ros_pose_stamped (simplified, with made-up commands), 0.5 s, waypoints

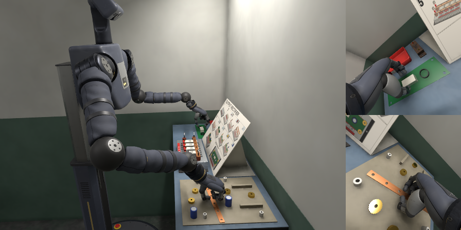R 489 -275 850, 0 0 -100, 99 14 0, 5, tips 18 31 107, 18 60 108, 6 43 72, -10 40 64, -21 39 58. L 515 433 898, 0 0 -100, -100 -3 0, 36, tips 15 -21 125, 24 -73 125, 6 -73 125, -10 -40 66, -22 -39 60. Base. Camera 369 -1039 1475, -3 95 -32, 100 2 -4
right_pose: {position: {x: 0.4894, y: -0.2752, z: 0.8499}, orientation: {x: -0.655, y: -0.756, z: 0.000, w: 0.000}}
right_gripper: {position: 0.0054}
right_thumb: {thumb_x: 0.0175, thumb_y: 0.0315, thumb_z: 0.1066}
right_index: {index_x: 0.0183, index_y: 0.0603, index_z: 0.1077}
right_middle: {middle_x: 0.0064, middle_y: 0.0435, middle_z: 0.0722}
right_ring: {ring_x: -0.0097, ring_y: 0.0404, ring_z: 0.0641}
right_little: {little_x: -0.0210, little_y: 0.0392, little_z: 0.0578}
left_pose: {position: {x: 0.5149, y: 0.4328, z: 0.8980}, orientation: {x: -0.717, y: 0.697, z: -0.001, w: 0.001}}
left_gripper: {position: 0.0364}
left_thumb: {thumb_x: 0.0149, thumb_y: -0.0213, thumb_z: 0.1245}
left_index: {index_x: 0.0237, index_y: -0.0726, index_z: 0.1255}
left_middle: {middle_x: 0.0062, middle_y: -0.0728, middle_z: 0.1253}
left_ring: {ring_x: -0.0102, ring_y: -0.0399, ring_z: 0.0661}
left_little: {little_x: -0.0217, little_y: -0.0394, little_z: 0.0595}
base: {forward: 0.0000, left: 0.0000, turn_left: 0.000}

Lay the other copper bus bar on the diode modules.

right_pose: {position: {x: 0.4895, y: -0.2753, z: 0.8605}, orientation: {x: -0.655, y: -0.756, z: 0.001, w: 0.001}}
right_gripper: {position: 0.0000}
right_thumb: {thumb_x: 0.0184, thumb_y: 0.0347, thumb_z: 0.1044}
right_index: {index_x: 0.0191, index_y: 0.0558, index_z: 0.1060}
right_middle: {middle_x: 0.0064, middle_y: 0.0435, middle_z: 0.0674}
right_ring: {ring_x: -0.0096, ring_y: 0.0403, ring_z: 0.0596}
right_little: {little_x: -0.0207, little_y: 0.0393, little_z: 0.0538}
left_pose: {position: {x: 0.5152, y: 0.4328, z: 0.8979}, orientation: {x: -0.717, y: 0.697, z: -0.001, w: 0.001}}
left_gripper: {position: 0.0362}
left_thumb: {thumb_x: 0.0149, thumb_y: -0.0210, thumb_z: 0.1247}
left_index: {index_x: 0.0237, index_y: -0.0727, index_z: 0.1255}
left_middle: {middle_x: 0.0062, middle_y: -0.0725, middle_z: 0.1245}
left_ring: {ring_x: -0.0103, ring_y: -0.0402, ring_z: 0.0655}
left_little: {little_x: -0.0212, little_y: -0.0395, little_z: 0.0593}
